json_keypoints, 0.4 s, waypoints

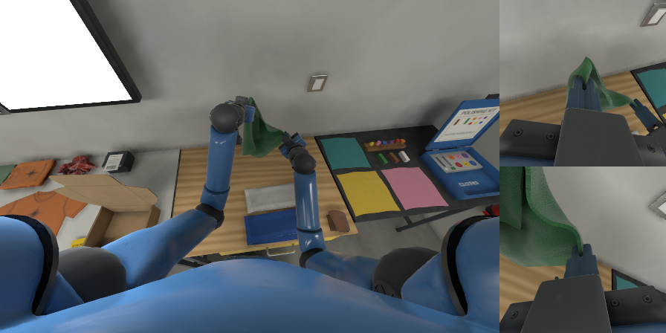R 632 -162 1121, 93 9 -35, 30 -72 63, 3. L 634 8 1266, 84 -25 -48, -30 -95 -4, 4. Base. Head 0 56. Camera 101 0 1662, 56 0 -83, 0 -100 0
{"right": {"points": [520.4, -172.7, 1162.9, 628.9, -153.2, 1114.1, 635.9, -169.9, 1128.6]}, "left": {"points": [533.2, 37.3, 1323.6, 630.5, -3.6, 1265.2, 637.7, 19.0, 1266.1]}, "base": [0.0, 0.0, 0.000], "head": [0.001, 0.977]}

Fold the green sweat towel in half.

{"right": {"points": [517.0, -161.3, 1197.7, 619.4, -145.4, 1136.3, 628.0, -156.3, 1151.2]}, "left": {"points": [532.6, 79.3, 1317.5, 621.7, 32.9, 1251.0, 629.9, 52.1, 1251.9]}}
